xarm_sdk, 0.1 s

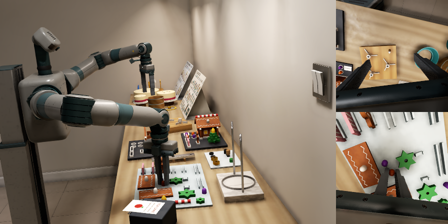R 523 -443 25, 0 0 -100, 82 -57 0, 18. L 553 450 226, 0 0 -100, -28 96 0, 128. Base. Camera 411 -1873 643, 10 97 -23, 99 -13 -8
right.set_servo_cartesian([522.9, -443.0, 25.4, 179.9, 0.2, 55.5])
right.set_gripper_position(121)
left.set_servo_cartesian([552.9, 449.8, 226.1, -179.9, -0.2, -163.9])
left.set_gripper_position(850)
base.move(0.0, 0.0, 0.0)

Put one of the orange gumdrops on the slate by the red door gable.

right.set_servo_cartesian([522.8, -443.1, 25.5, 179.9, 0.2, 55.5])
right.set_gripper_position(111)
left.set_servo_cartesian([552.8, 449.6, 226.2, -179.9, -0.2, -163.9])
base.move(0.0, 0.1, 0.0)
